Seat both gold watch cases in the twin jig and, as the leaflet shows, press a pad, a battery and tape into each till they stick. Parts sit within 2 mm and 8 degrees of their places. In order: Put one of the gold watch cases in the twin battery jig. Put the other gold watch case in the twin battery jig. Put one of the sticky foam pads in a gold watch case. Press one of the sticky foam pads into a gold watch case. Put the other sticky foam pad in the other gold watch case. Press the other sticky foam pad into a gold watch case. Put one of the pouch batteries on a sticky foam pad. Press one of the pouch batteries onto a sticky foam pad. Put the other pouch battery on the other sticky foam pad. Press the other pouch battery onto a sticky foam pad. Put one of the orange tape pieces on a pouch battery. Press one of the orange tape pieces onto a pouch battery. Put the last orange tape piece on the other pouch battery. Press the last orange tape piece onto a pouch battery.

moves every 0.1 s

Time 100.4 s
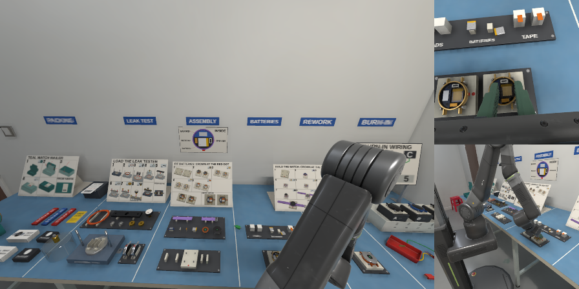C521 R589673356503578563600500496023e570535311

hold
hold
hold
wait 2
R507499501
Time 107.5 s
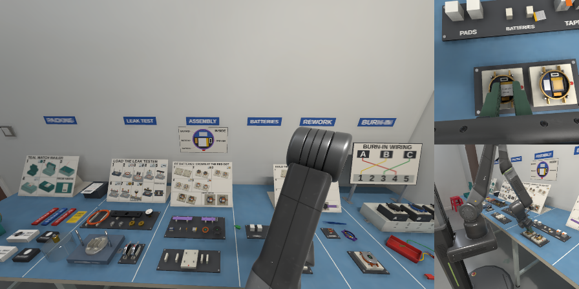C521 R569674356502588547600500496017e552529319

R499500500500500500508
hold
hold
R500499500
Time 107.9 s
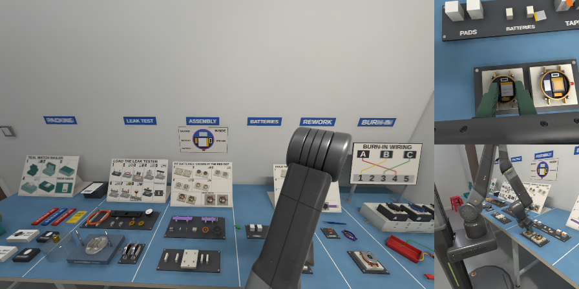C521 R569674357502588547600500496025e552529319

hold
hold
hold
R508499501
R516499503
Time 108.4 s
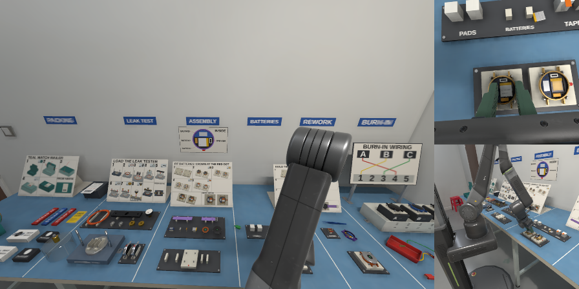C521 R570674357502588547600500496025e553529319

R513501503
R504503501
hold
R499501500
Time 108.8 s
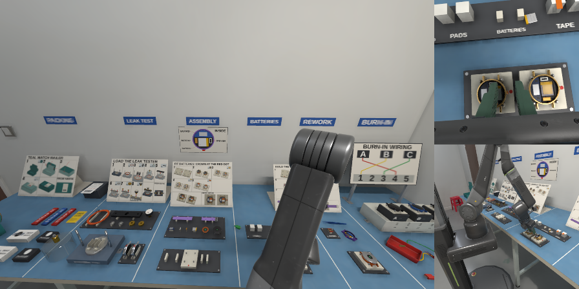C521 R573674358502588547600500496025e554530320

hold
hold
R499502500
hold
hold
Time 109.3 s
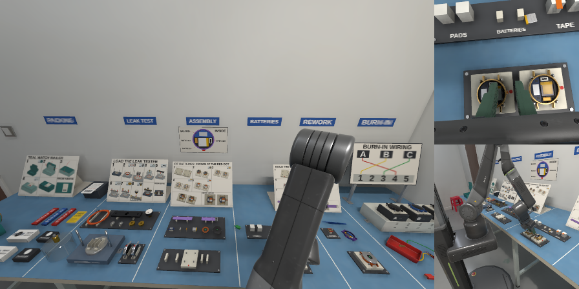C521 R573674358502588548600500496025e555531320

R499497500
R499491500500499500503
R500485503500491501500
R501481506501481502500
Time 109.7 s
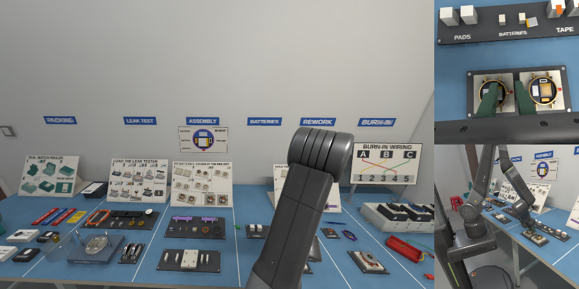C521 R573671358499588548600501502025e552529318

R506481515502471502500
R510484523503465502500
R512490528503463503500
R513495530503462503500
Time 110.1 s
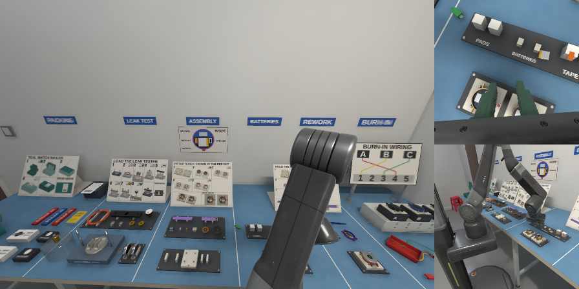C521 R577665367473586544588503548028e555531319

R513499530503462503500
R513501530503462503500
R513504530503462504500
R513508528503462504500
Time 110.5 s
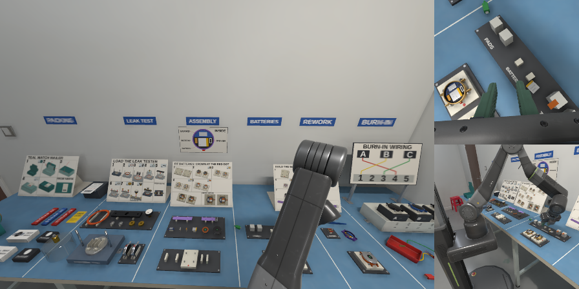C521 R583665380449582524548504588028e565543333

R512514525503463503500
R510519521503464503500
R506519513503471503500
R502516505502480502500
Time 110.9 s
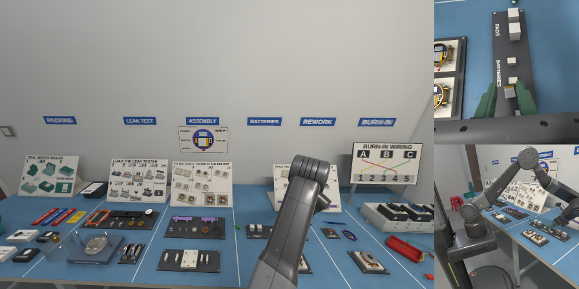C521 R588671388439579500502502600028e571561348

R500508500501490500500
hold
hold
hold
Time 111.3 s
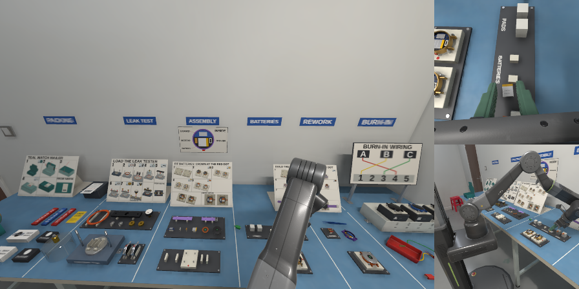C521 R588675389439579493489500599028e571564350

R499508500
R499515500500501500500
R499513499
R499506499
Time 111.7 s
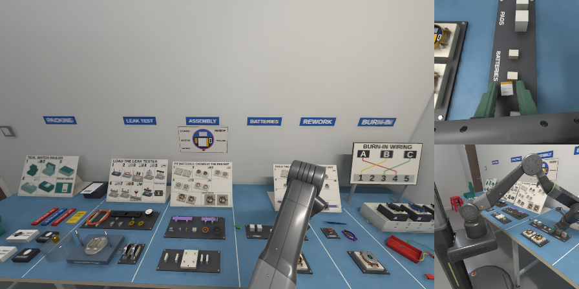C521 R588679389439579494490500599028e572567351

hold
hold
R499499500501500500485
hold
hold
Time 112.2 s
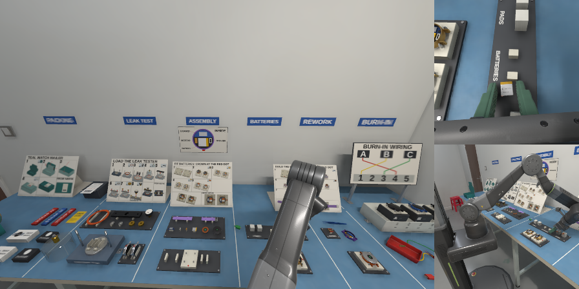C521 R588680389439579494490500599028e573567351

hold
hold
hold
R499499499500500500495
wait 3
R499493499499507499500
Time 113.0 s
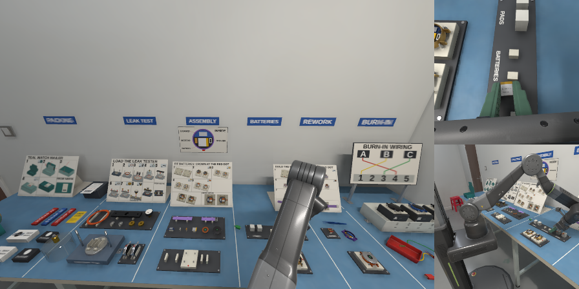C521 R588680389438579494490500599018e573567351

R499485498498516498500
R499476492497526497500
R499473484496534496500
R499475477496538495500
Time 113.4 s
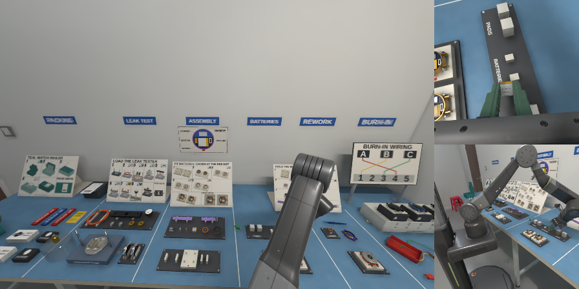C521 R588672386443581512526504597018e570554341

R499480472496539495500
R500487469496538495500
R500492466496538495500
R500497465495538496500
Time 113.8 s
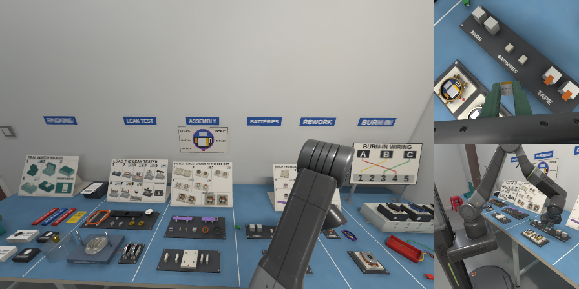C521 R588666373463586535574505567018e563538326

R500500465495538496500
R501505466495538495500
R501509468496537495500
R500512477497530496500
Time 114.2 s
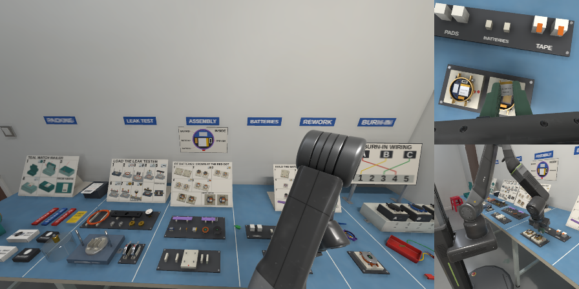C521 R589668359491590542599503516018e557530317

R500512487497520497500
R500508495498510498500
hold
hold
